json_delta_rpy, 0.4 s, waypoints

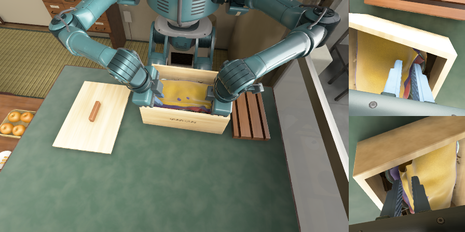R 463 -28 838, -27 31 -91, -96 3 29, 17. L 465 154 839, -29 -4 -96, 96 -2 -29, 17. Base. Camera 828 56 1342, -52 -5 -85, -12 99 2

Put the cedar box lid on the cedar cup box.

{"right": {"position": {"x": 2.4, "y": -0.5, "z": 14.1}, "rotation": {"roll": 0.1, "pitch": -1.7, "yaw": 0.0}}, "left": {"position": {"x": 2.2, "y": 0.8, "z": 16.1}, "rotation": {"roll": 0.0, "pitch": -1.9, "yaw": 0.0}}, "base": {"forward": 0.1, "left": 0.1, "turn_left": 0.0}}
